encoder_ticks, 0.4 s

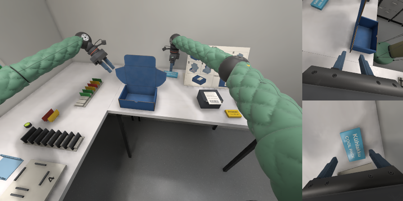R joints 84 24 -83 43 84 -88 -48, 1073 -306 885, -1 1 -100, 91 -41 -1, 97. L joints 79 38 -73 79 115 -84 -65, 897 151 993, -19 -59 -78, -97 25 4, 40. Torso joints 627. Base. Head -7 42. Camera 150 -9 1391, 72 -9 -68, -13 -99 0
3000,2322,1098,2533,2999,1045,1504,97,2946,2484,1223,2942,3352,1093,1309,40,627,0,0,2048,1965,2530

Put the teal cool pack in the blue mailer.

2990,2300,1099,2490,2988,1067,1466,97,2946,2485,1223,2944,3352,1093,1310,40,627,0,0,2048,1965,2530
